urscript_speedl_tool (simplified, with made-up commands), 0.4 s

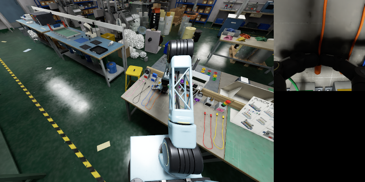R 319 896 749, 8 98 20, -80 -6 60, 0, tips 0 -13 158, 30 121 160, 0 9 161, -30 124 157. Base. Camera 902, 0 76 65, 100 0 0

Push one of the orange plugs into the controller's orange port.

speedl(in_tool([0.013, 0.001, -0.046, 0.00, 0.00, 0.00]), a=5)
rq_move(255)
set_thumb([0.000, 0.009, -0.002])
set_index([0.000, -0.019, 0.019])
set_middle([0.000, -0.008, -0.007])
set_ring([0.000, -0.023, 0.019])
set_base([0.000, 0.000, 0.000])
